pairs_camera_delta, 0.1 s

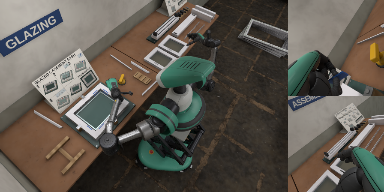R 351 -443 1454, -87 13 48, 18 -82 54, 96, tips 15 -12 123, 21 106 124, 4 106 125, -13 107 122, -28 104 102. L -248 -85 1378, -42 7 90, 11 99 -2, 0, tips 17 -37 106, 19 -52 108, 7 -45 64, -10 -42 57, -21 -41 52. Base. Camera 1263, 5 -54 -84

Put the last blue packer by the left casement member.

R: position x=+0 y=+0 z=+0 rotation rx=+0.0 ry=+0.0 rz=+0.0 | L: position x=-26 y=+38 z=-25 rotation rx=-7.1 ry=-0.9 rz=+6.6 thumb thumb_x=+1 thumb_y=-3 thumb_z=-2 index index_x=+1 index_y=+2 index_z=-2 middle middle_x=+0 middle_y=+1 middle_z=+1 ring ring_x=+0 ring_y=+1 ring_z=+0 little little_x=+1 little_y=+1 little_z=+1 | base forward=+0 left=+0 turn_left=+0.0
